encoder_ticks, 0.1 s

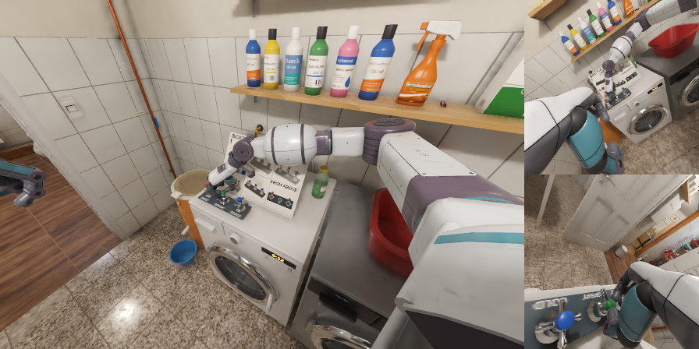R joints 102 59 -95 97 95 -40 -40, 758 -261 82, 22 -9 -97, 37 93 0, 4, tips 24 40 132, 27 74 134, 9 55 79. L joints 86 51 -33 117 98 -93 -8, 581 179 397, 0 0 -100, -35 94 0, 28, tips 24 -24 133, 25 -92 135, 9 -54 93. Torso joints 492. Base. Head -37 37. Camera 178 -52 622, 64 -48 -60, -60 -80 0
3208,2716,970,3152,3130,1591,1591,4,24,40,132,27,74,134,9,55,79,3025,2623,1671,3383,3161,988,1958,28,24,-24,133,25,-92,135,9,-54,93,492,0,0,2048,1630,2467

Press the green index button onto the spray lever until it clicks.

3225,2716,953,3154,3136,1595,1593,0,26,53,127,29,62,129,9,55,80,3026,2623,1671,3383,3162,988,1959,28,24,-24,133,24,-92,136,9,-55,92,492,0,0,2048,1631,2467
